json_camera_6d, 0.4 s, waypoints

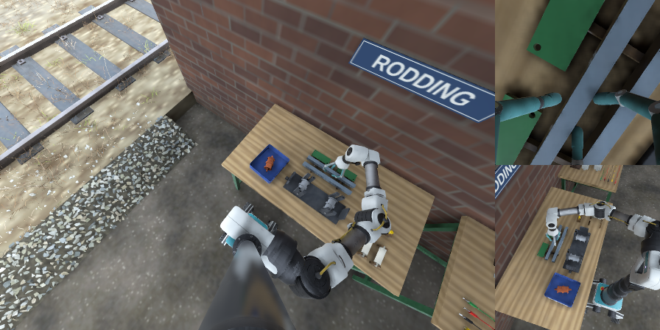R 574 42 1141, 0 36 93, -61 74 -29, 48, tips 0 -30 200, 26 15 199, -26 15 199. Base. Camera 1119, -1 -36 -93
{"arm": {"position": [0.574, 0.042, 1.141], "rotation": [0.792, 0.568, -0.222, -0.610, 0.739, -0.287], "gripper": 0.048, "thumb": [0.000, -0.030, 0.200], "index": [0.026, 0.015, 0.199], "middle": [-0.026, 0.015, 0.199]}, "base": [0.000, 0.000, 0.000]}

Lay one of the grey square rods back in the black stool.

{"arm": {"position": [0.576, 0.044, 1.151], "rotation": [0.793, 0.568, -0.222, -0.610, 0.739, -0.286], "gripper": 0.048, "thumb": [0.000, -0.031, 0.199], "index": [0.027, 0.016, 0.200], "middle": [-0.026, 0.015, 0.199]}, "base": [0.000, 0.000, 0.000]}
